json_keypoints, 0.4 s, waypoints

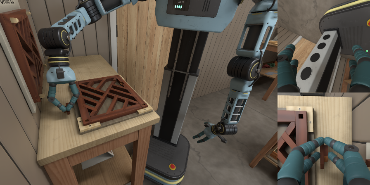R 540 -287 919, 28 26 -93, 80 -60 7, 0, tips 19 -5 131, 19 8 131, -19 16 131, -19 -15 131. L 26 232 562, -51 -32 -80, 84 -37 -39, 112, tips 19 66 131, 19 -66 131, -19 -66 131, -19 66 131. Base. Camera 780 83 1220, -78 -33 -52, -43 90 6
{"right": {"points": [506.6, -318.1, 1029.7, 531.6, -280.9, 918.0, 547.7, -292.8, 919.4], "thumb": [18.9, -5.2, 130.7], "index": [18.6, 7.6, 130.8], "middle": [-18.6, 16.0, 131.1], "ring": [-18.6, -14.7, 131.2]}, "left": {"points": [86.9, 270.0, 658.1, 81.5, 207.7, 536.3, -29.6, 256.3, 587.6], "thumb": [18.6, 66.0, 131.1], "index": [18.6, -66.1, 131.0], "middle": [-18.6, -66.1, 131.0], "ring": [-18.6, 66.0, 131.1]}, "base": [0.0, 0.0, 0.000]}

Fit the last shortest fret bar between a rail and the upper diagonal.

{"right": {"points": [505.4, -316.6, 1034.1, 530.2, -279.1, 922.4, 546.2, -291.0, 923.7], "thumb": [18.9, -3.2, 129.8], "index": [18.6, 3.7, 129.5], "middle": [-18.6, 11.0, 129.9], "ring": [-18.6, -9.5, 129.0]}, "left": {"points": [87.0, 270.2, 657.9, 81.6, 207.9, 536.2, -29.6, 256.5, 587.5], "thumb": [18.6, 66.1, 131.0], "ring": [-18.6, 66.1, 131.0]}}
